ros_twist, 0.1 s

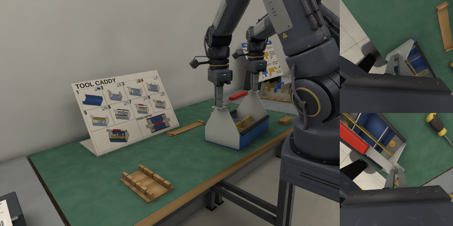R 440 -158 1029, 0 0 -100, 81 -59 0, 9. L 406 136 1029, 0 0 -100, 83 -55 0, 9. Base. Camera -103 781 1253, 74 -60 -30, -65 -76 -6

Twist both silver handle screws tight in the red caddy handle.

right_twist: {linear: {x: 0.000, y: 0.000, z: 0.000}, angular: {x: 0.00, y: 0.00, z: 0.00}}
right_gripper: {position: 0.020}
left_twist: {linear: {x: 0.000, y: 0.000, z: 0.000}, angular: {x: 0.00, y: 0.00, z: 0.00}}
left_gripper: {position: 0.024}
cmd_vel: {linear: {x: 0.000, y: 0.000}, angular: {z: 0.00}}
